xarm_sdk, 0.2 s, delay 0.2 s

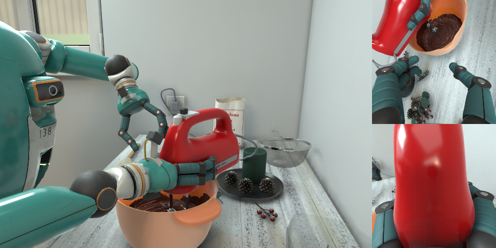R 488 -200 955, 77 64 -8, 64 -77 1, 70, tips 0 -43 146, 12 43 147, -12 45 147. L 397 -41 956, 33 -60 -73, -88 9 -46, 60, tips 0 40 146, 12 -38 146, -12 -38 147. Base. Camera 388 -770 1195, 14 95 -27, 99 -15 0
right.set_servo_cartesian([488.2, -200.0, 954.8, 174.0, -85.5, 45.9])
right.set_gripper_position(474)
right.move_thumb(0.0, -43.4, 145.7)
right.move_index(11.5, 42.6, 146.9)
right.move_middle(-11.5, 45.5, 146.7)
left.set_servo_cartesian([396.7, -41.3, 956.1, -147.5, -30.1, -113.2])
left.set_gripper_position(406)
left.move_thumb(0.0, 39.6, 145.7)
left.move_index(11.5, -37.6, 146.5)
left.move_middle(-11.5, -38.0, 146.7)
base.move(0.0, 0.0, 0.0)

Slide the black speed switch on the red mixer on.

right.set_servo_cartesian([487.8, -199.8, 957.1, 173.0, -85.7, 46.9])
right.set_gripper_position(374)
right.move_thumb(0.0, -0.8, 131.4)
right.move_index(11.5, 8.5, 138.5)
right.move_middle(-11.5, 10.2, 139.4)
left.set_servo_cartesian([396.3, -41.1, 956.4, -147.5, -30.1, -113.3])
left.set_gripper_position(407)
left.move_thumb(0.0, 39.4, 145.7)
left.move_index(11.5, -37.8, 146.5)
left.move_middle(-11.5, -37.8, 146.2)
base.move(0.0, -0.1, 0.0)
